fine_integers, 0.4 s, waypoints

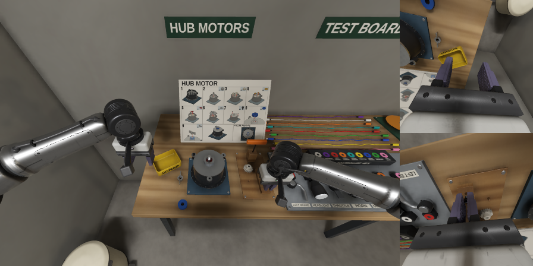R 512 -254 53, 0 0 -100, 1 100 0, 8. L 537 190 184, 0 0 -100, 1 100 0, 54. Base. Head 0 46. Camera 241 0 610, 70 0 -72, 0 -100 0
51240,-25375,5336,-151,-31376,58,828,53727,18977,18419,179,31396,-48,5381,0,0,0,-4,8005

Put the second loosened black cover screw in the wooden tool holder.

51327,-25406,4638,-178,-31385,52,0,53689,18981,18369,170,31410,-27,5381,3,-58,-2,-2,8005
